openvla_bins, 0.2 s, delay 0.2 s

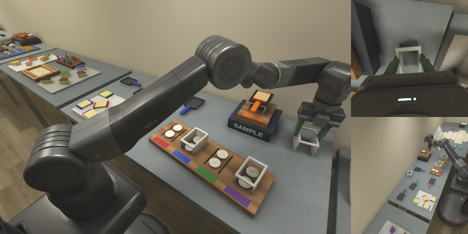R 475 65 624, 5 78 62, 89 24 -38, 58. Base. Camera 512, -5 -78 -62

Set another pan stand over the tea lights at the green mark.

105 111 108 128 132 131 120 128 128 128
